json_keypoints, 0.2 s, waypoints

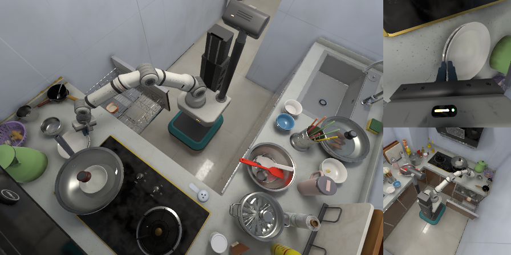R 743 -333 860, 42 -8 -90, 89 -17 43, 4. Base. Camera 692 386 1857, -34 -21 -92, -60 80 3
{"arm": {"points": [692.8, -323.2, 968.6, 732.5, -331.1, 854.9, 753.8, -335.4, 865.2]}, "base": [0.0, 0.0, 0.000]}

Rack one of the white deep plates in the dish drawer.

{"arm": {"points": [687.2, -322.2, 985.4, 728.0, -330.5, 872.4, 746.0, -334.1, 881.0]}, "base": [-0.1, 0.0, 0.000]}
